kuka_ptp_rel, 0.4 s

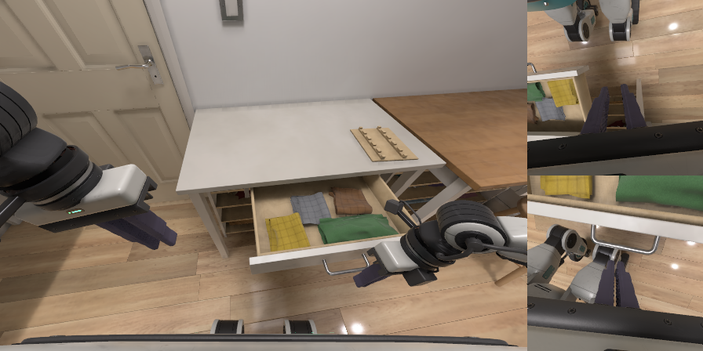R joints 75 82 -101 139 -98 65 47, 247 -243 759, -9 25 -96, 12 -96 -26, 5. L joints 110 68 -92 142 109 -84 83, 279 191 932, 2 -18 -98, -14 97 -18, 22. Torso joints 290. Base. Head 0 48. Camera 149 0 1257, 67 0 -74, 0 -100 0

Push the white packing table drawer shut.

R: PTP_REL {A1 -5.07, A2 -3.24, A3 -2.77, A4 -4.12, A5 -5.90, A6 -5.32, A7 0.38}
R: GRIP(7.3)
